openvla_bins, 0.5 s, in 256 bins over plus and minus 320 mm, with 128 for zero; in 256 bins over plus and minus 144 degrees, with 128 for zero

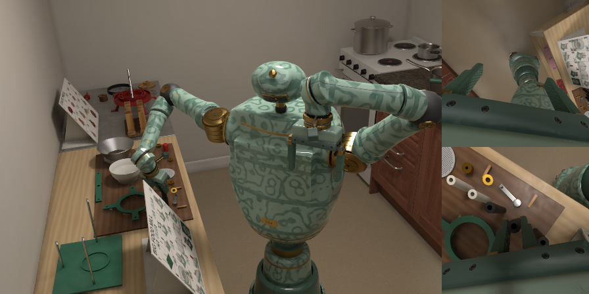R -235 173 1950, 28 62 73, 84 21 -50, 19. L 233 58 1188, 3 91 42, -86 -19 48, 110. Base. Camera 1168, -6 -88 -47

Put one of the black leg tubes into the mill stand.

110 105 99 127 115 121 0 128 128 128 128 128 128 255 128 128 128
